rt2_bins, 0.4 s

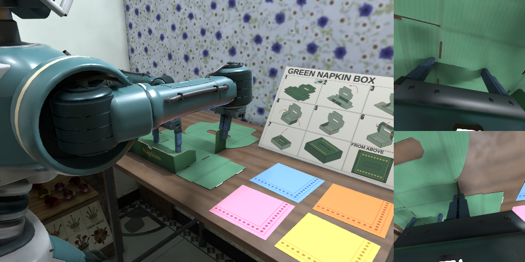R 564 -83 61, -18 4 -98, -1 -100 -4, 2. L 454 81 15, 1 0 -100, -2 -100 0, 110. Base. Camera -130 -625 421, 67 64 -37, 69 -73 -1

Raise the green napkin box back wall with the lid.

0 109 129 136 122 81 129 255 128 128 128 128 128 128 0 128 128 128
